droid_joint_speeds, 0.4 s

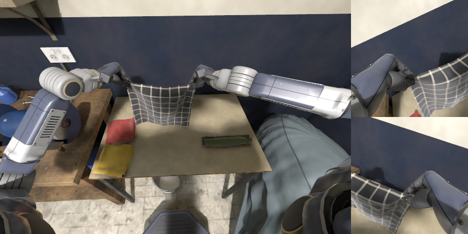R joints 50 98 -94 104 48 -37 85, 586 -98 1139, 30 42 -86, 94 1 33, 0, tips 16 39 125, 25 48 125, 3 48 126, -13 47 121, -28 49 109. L joints 52 61 -59 103 53 -60 28, 588 161 1158, 34 -37 -86, -90 14 -42, 0, tips 14 -40 125, 22 -51 126, 2 -47 126, -12 -47 122, -27 -49 110. Torso joints 647. Base. Head -3 50. Camera 111 -4 1504, 64 -3 -77, -5 -100 0

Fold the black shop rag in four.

[-0.10, 0.06, 0.00, 0.01, -0.20, -0.25, 0.05, 1.00, 0.000, 0.000, 0.000, 0.000, 0.000, 0.000, 0.000, 0.000, 0.000, 0.000, 0.000, 0.000, 0.000, 0.000, 0.000, -0.12, -0.05, -0.06, 0.07, -0.50, -0.20, 0.50, 1.00, 0.000, 0.000, 0.000, 0.000, 0.000, 0.000, 0.000, 0.000, 0.000, 0.000, 0.000, 0.000, 0.000, 0.000, 0.000, 0.000, 0.000, 0.000, 0.000, 0.00, 0.00]
